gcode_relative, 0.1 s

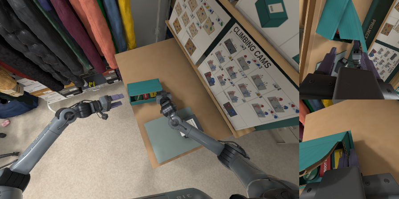R 567 -136 95, 86 3 -51, 2 -100 -4, 6. L 505 129 165, 32 -83 -45, 27 -37 89, 62. Base. Head -9 69. Camera 215 -8 855, 36 -5 -93, -15 -99 0

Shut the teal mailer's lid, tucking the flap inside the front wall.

T1 G91 G1 X0.0 Y0.0 Z0.0 A0.0 B0.0 C0.0 S0.0
T2 G91 G1 X0.3 Y5.8 Z4.7 A-5.2 B4.1 C-2.0 S66.6
